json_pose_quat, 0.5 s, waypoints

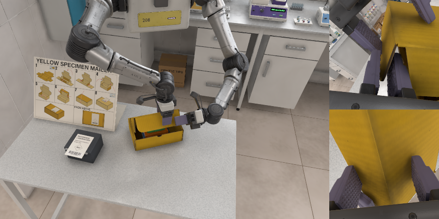R 487 -65 972, 0 0 -100, -100 -6 0, 71. L 517 -14 958, 6 -100 0, -65 -4 -76, 14. Base. Camera 1256 -259 1758, -70 18 -69, 22 97 2
{"right": {"position": [0.487, -0.065, 0.972], "rotation": [0.000, -0.730, 0.684, 0.003], "gripper": 0.071}, "left": {"position": [0.517, -0.014, 0.958], "rotation": [0.226, 0.267, -0.654, 0.671], "gripper": 0.014}, "base": [0.000, 0.000, 0.000]}

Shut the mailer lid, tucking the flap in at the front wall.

{"right": {"position": [0.487, -0.066, 0.971], "rotation": [0.001, -0.730, 0.684, 0.002], "gripper": 0.070}, "left": {"position": [0.500, 0.032, 0.957], "rotation": [0.211, 0.213, -0.700, 0.648], "gripper": 0.000}}
